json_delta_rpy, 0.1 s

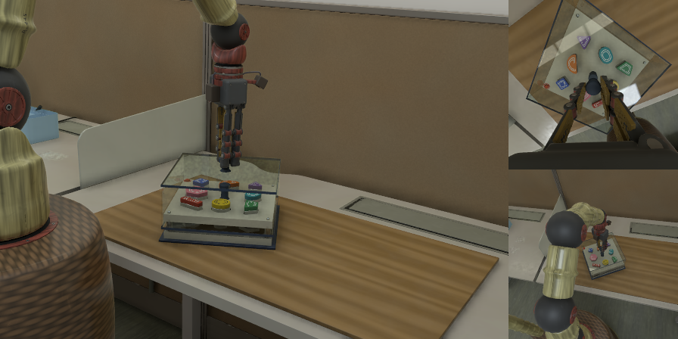R 572 188 175, -1 0 -100, -12 -99 0, 30. Base. Camera -144 -891 564, 57 76 -31, 81 -58 4

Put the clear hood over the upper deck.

{"arm": {"position": {"x": -0.4, "y": 0.2, "z": -2.7}, "grip": 0.16}}
